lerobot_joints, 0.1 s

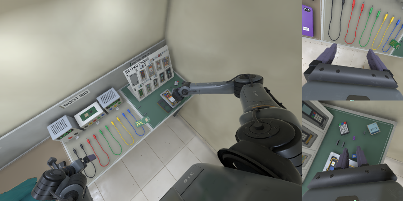R joints 26 62 -69 91 -29 -60 -32, 415 -503 56, 32 -52 -79, -86 -51 0, 26. L joints -8 11 -6 128 38 -115 160, 370 269 227, 12 -10 -99, 9 -99 11, 94. Torso joints 600. Base. Head -40 66. Camera 206 -38 890, 31 -26 -91, -64 -77 0
{"right_j1.pos": 26.1, "right_j2.pos": 62.4, "right_j3.pos": -69.1, "right_j4.pos": 91.4, "right_j5.pos": -29.4, "right_j6.pos": -60.2, "right_j7.pos": -31.6, "right_grip.pos": 28, "left_j1.pos": -7.7, "left_j2.pos": 11.3, "left_j3.pos": -5.8, "left_j4.pos": 127.6, "left_j5.pos": 37.5, "left_j6.pos": -115.3, "left_j7.pos": 159.8, "left_grip.pos": 100, "t1.pos": 600.2, "forward.pos": 0.0, "left.pos": 0.0, "turn_left.pos": 0.0, "pan.pos": -39.7, "tilt.pos": 65.9}

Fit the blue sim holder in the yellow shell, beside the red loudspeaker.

{"right_j1.pos": 26.2, "right_j2.pos": 61.8, "right_j3.pos": -69.8, "right_j4.pos": 90.1, "right_j5.pos": -28.2, "right_j6.pos": -59.8, "right_j7.pos": -32.3, "right_grip.pos": 28, "left_j1.pos": -7.7, "left_j2.pos": 11.3, "left_j3.pos": -5.8, "left_j4.pos": 127.6, "left_j5.pos": 37.5, "left_j6.pos": -115.3, "left_j7.pos": 159.8, "left_grip.pos": 100, "t1.pos": 600.2, "forward.pos": 0.0, "left.pos": 0.1, "turn_left.pos": 0.0, "pan.pos": -39.7, "tilt.pos": 65.9}
